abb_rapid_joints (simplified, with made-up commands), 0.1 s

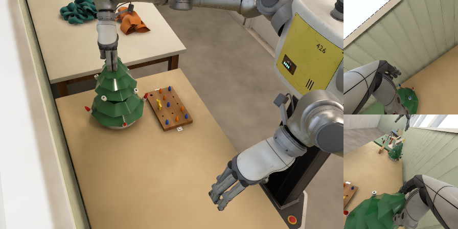R joints 42 63 -19 93 99 -83 -42, 650 -376 290, 4 3 -100, 33 94 4, 49, tips 13 18 134, 26 84 135, 7 83 135, -12 47 60. L joints 77 87 -52 113 -98 77 -133, 564 299 442, 0 0 -100, -100 0 0, 104, tips 9 10 133, 25 -112 135, 6 -113 135, -11 -113 131. Torso joints 801. Base. Camera 875 543 1059, -31 -59 -75, -91 41 6
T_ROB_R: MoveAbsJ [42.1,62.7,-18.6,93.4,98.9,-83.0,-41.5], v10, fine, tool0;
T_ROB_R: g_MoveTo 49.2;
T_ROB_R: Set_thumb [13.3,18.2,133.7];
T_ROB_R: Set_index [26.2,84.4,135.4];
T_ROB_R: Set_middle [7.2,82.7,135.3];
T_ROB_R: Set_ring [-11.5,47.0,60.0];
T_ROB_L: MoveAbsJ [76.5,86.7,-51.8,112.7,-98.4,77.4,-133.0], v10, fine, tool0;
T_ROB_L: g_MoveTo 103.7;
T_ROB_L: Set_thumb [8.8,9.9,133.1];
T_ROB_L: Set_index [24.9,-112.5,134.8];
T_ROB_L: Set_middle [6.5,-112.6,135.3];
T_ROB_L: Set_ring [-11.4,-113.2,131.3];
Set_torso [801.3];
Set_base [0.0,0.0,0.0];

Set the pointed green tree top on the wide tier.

T_ROB_R: MoveAbsJ [41.9,62.7,-18.6,93.5,98.8,-82.9,-41.6], v20, fine, tool0;
T_ROB_R: g_MoveTo 34.6;
T_ROB_R: Set_thumb [14.3,49.2,125.8];
T_ROB_R: Set_index [24.5,67.8,132.9];
T_ROB_R: Set_middle [6.3,66.8,130.3];
T_ROB_R: Set_ring [-11.0,46.4,60.1];
T_ROB_L: MoveAbsJ [76.5,86.8,-51.8,112.7,-98.4,77.4,-133.0], v10, fine, tool0;
Set_base [-0.1,0.0,0.0];
